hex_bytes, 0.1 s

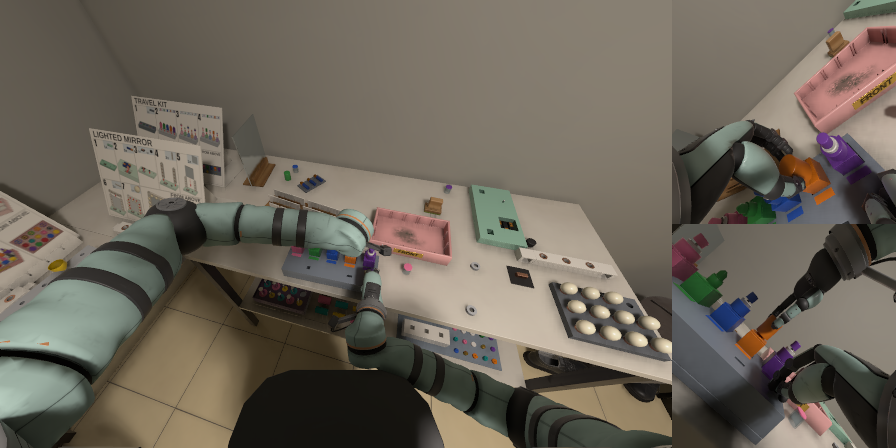R 94 564 284, 15 82 56, 21 -58 79, 0, tips 13 44 102, 22 39 103, 4 36 100. L 45 507 355, 0 100 0, -7 0 -100, 30, tips 13 -18 105, 20 -61 105, 5 -61 105. Base. Head 0 45. Camera 617, 0 76 65, 100 0 0

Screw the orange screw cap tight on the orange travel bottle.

800800800800800800FFF800800800800800800800800800800800800800800800BC68007CD800800826800800826800800800800800800
